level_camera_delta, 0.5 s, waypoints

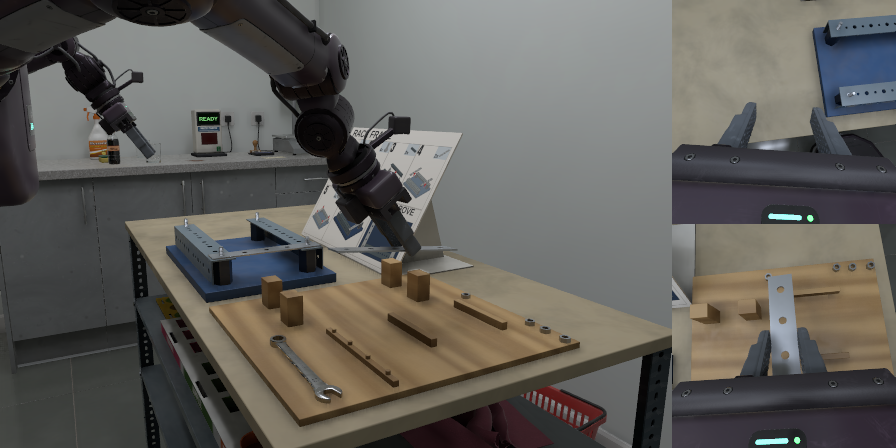R 95 186 761, 52 81 26, 45 0 -89, 29. L -435 91 1278, 55 82 16, 27 0 -96, 60. Base. Camera 309, 0 20 98, 100 1 0

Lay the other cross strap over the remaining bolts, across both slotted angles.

R501500499500500500495 L501499499500500500500 B506551499
